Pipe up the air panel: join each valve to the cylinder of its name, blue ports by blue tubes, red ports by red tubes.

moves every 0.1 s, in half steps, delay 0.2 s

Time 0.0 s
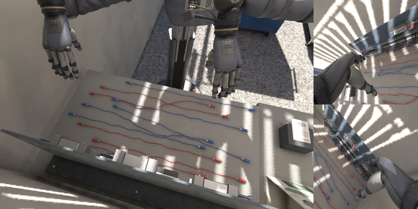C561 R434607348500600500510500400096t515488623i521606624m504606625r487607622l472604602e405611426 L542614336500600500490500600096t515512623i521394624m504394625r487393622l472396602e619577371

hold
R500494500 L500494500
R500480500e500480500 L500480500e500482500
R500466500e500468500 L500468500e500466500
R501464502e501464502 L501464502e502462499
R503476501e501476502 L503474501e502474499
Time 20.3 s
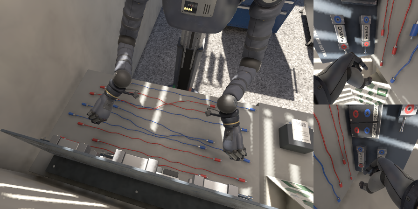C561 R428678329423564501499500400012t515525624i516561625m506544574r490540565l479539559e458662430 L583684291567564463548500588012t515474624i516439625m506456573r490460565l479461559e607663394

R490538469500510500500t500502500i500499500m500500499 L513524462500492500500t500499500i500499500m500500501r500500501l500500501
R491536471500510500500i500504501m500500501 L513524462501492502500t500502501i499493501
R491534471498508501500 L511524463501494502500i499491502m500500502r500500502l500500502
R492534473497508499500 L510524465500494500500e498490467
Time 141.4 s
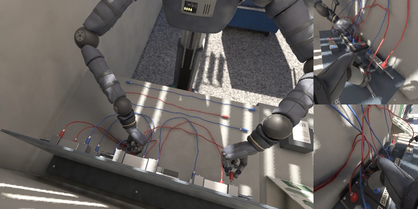C561 R471696297465565432594529480003t515534624i516558626m507545563r490543556l478541551e426624394 L564666273498566424591471472002t515465624i516441627m507455563r490457557l478458551e642622356

R495500491492494502500t502515495i503485495m500500499r500501500 L494488489r500500499
R497500490 L496496487m500500499
R498500488 L496498487r500499499
R496500489500498500500 L498500488500502500500
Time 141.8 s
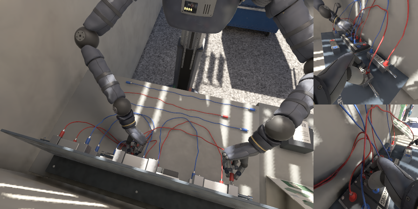C561 R471696296467561428594530482002t516535624i516558626m507545563r490543557l478541551e426624394 L563664271495564423590471469002t515465624i516442626m507455563r490457557l478458551e641621355

R496500493500500500500 L500500492t501482494i503517494
R496500493t501516495i502483494r500500499 L499500490498498501500t501479492i504520492
R495502491498502501500t501519493i502480492 L498502488498496501500t501477491i504523490
R494502489498504501500t502522492i503477490 L498502488498496501500t502474489i504527488
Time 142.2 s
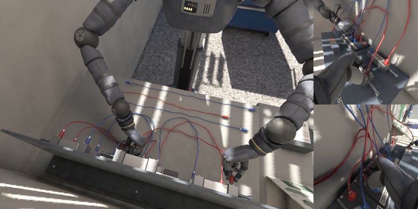C561 R470696294468561427594530483002t516535624i517558626m507545563r490543556l478541551e427623392 L563663270494564424590471468001t516465624i516442626m507455563r490457556l478458551e639622354

R494502487t502524490i504474488 L496502487498496501500t502472487i502529485
R491502484498502501500t503527488i506472486 L495502483t503469485i504532483
R490502482t503530486i506469484 L495502478498498501500i506532484
R490502480 L497502478t502470486
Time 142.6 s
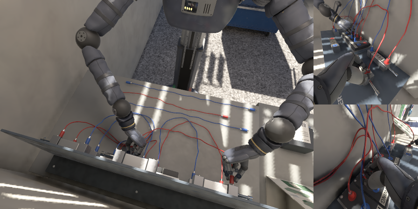C561 R470696294466560427594530481001t516535624i516557626m507545563r490543556l478541551e428625392 L562663269496564423591471471000t516464624i516442626m507455562r490457556l478458551e639622353

hold
L500502479
hold
hold
